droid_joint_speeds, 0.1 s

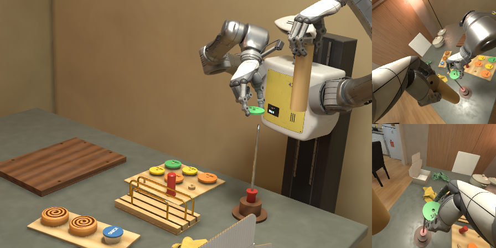R joints 109 4 -41 46 -119 80 -117, 624 322 342, -7 42 -91, 99 14 -1, 36, tips 13 14 134, 16 85 135, 7 48 67, -11 47 60. L joints 108 84 -46 88 103 -106 22, 538 411 526, 0 0 -100, -96 27 0, 38, tips 14 -24 134, 24 -78 135, 6 -78 135, -11 -72 131. Torso joints 518. Base. Camera 1722 1374 822, -59 -73 -34, -79 61 5

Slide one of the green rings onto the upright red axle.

[-0.10, -0.06, -0.06, 0.06, -0.02, -0.11, 0.05, 0.80, 0.000, 0.000, 0.000, 0.000, 0.000, 0.000, 0.000, 0.000, 0.000, 0.000, 0.000, 0.000, 0.01, -0.01, 0.00, 0.00, 0.00, -0.01, 0.01, 0.78, 0.000, 0.000, 0.000, 0.000, 0.000, 0.000, 0.000, 0.000, 0.000, 0.000, 0.000, 0.000, -0.001, 0.000, 0.000, 0.00]
